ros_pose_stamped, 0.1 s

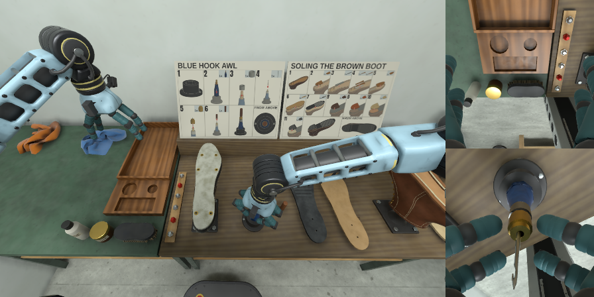R 337 -92 96, 0 0 -100, -51 -86 0, 26, tips 19 -21 109, 19 21 109, -19 20 109, -19 -20 109. L 497 314 286, 0 0 -100, 0 -100 0, 112, tips 19 66 131, 19 -66 131, -19 -66 131, -19 66 131. Base. Camera 133 3 625, 67 1 -74, 2 -100 0
right_pose: {position: {x: 0.3368, y: -0.0923, z: 0.0963}, orientation: {x: -0.964, y: 0.265, z: -0.001, w: 0.001}}
right_gripper: {position: 0.0257}
right_thumb: {thumb_x: 0.0185, thumb_y: -0.0210, thumb_z: 0.1093}
right_index: {index_x: 0.0186, index_y: 0.0209, index_z: 0.1092}
right_middle: {middle_x: -0.0186, middle_y: 0.0202, middle_z: 0.1090}
right_ring: {ring_x: -0.0186, ring_y: -0.0201, ring_z: 0.1087}
left_pose: {position: {x: 0.4971, y: 0.3135, z: 0.2861}, orientation: {x: 1.000, y: 0.000, z: -0.001, w: 0.001}}
left_gripper: {position: 0.1117}
left_thumb: {thumb_x: 0.0186, thumb_y: 0.0661, thumb_z: 0.1310}
left_index: {index_x: 0.0186, index_y: -0.0661, index_z: 0.1310}
left_middle: {middle_x: -0.0186, middle_y: -0.0661, middle_z: 0.1310}
left_ring: {ring_x: -0.0186, ring_y: 0.0662, ring_z: 0.1310}
base: {forward: 0.0000, left: 0.0000, turn_left: 0.000}

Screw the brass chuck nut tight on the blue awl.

right_pose: {position: {x: 0.3341, y: -0.1032, z: 0.0964}, orientation: {x: -0.998, y: -0.059, z: 0.000, w: 0.001}}
right_gripper: {position: 0.0256}
right_index: {index_x: 0.0186, index_y: 0.0213, index_z: 0.1092}
right_middle: {middle_x: -0.0186, middle_y: 0.0204, middle_z: 0.1087}
left_pose: {position: {x: 0.4972, y: 0.3132, z: 0.2864}, orientation: {x: 1.000, y: 0.000, z: -0.001, w: 0.000}}
